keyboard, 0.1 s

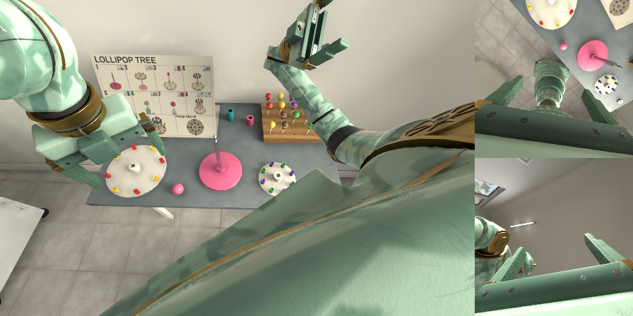R 185 150 380, 34 -77 -54, 18 -52 84, 110. L -197 298 163, 0 100 0, 83 0 55, 110. Base. Head -33 60. Camera 638, 0 86 51, 100 0 0

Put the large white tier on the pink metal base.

R> a12 f15 s8 i2 q6 l16
